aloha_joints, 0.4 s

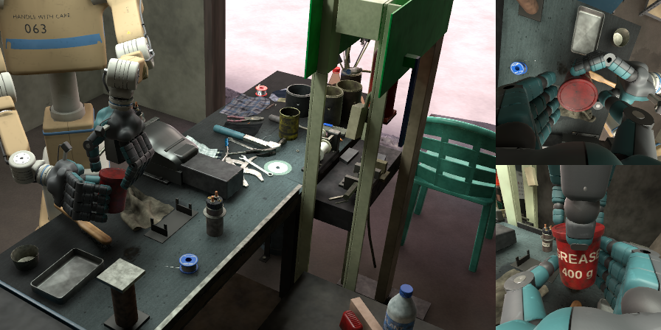R joints 44 -6 35 92 -43 -24, 722 139 166, 50 85 -15, 86 -47 21, 69, tips 0 -49 180, 43 46 183, 14 46 183, -14 46 183, -43 46 183. L joints 63 13 49 -155 102 -107, 716 163 249, 8 -18 -98, -49 -87 11, 81, tips 0 54 180, 43 -53 184, 14 -53 184, -14 -53 184, -43 -53 184. Torso joints 617. Camera 2074 192 1094, -82 21 -53, 23 97 2
[1.098, 0.225, 0.850, -2.697, 1.786, -1.862, 0.52, 0.000, 0.054, 0.180, 0.043, -0.053, 0.184, 0.014, -0.053, 0.184, -0.014, -0.053, 0.184, -0.043, -0.053, 0.184, 0.765, -0.102, 0.611, 1.614, -0.753, -0.418, 0.44, 0.000, -0.049, 0.180, 0.043, 0.046, 0.183, 0.014, 0.046, 0.183, -0.014, 0.046, 0.183, -0.043, 0.046, 0.183, 0.617]

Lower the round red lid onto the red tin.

[1.074, 0.244, 0.935, -2.665, 1.819, -1.846, 0.57, 0.000, 0.058, 0.181, 0.043, -0.056, 0.184, 0.014, -0.056, 0.184, -0.014, -0.056, 0.184, -0.043, -0.056, 0.184, 0.762, -0.101, 0.611, 1.618, -0.754, -0.421, 0.35, 0.000, -0.023, 0.174, 0.043, 0.032, 0.181, 0.014, 0.032, 0.181, -0.014, 0.032, 0.181, -0.043, 0.033, 0.181, 0.617]
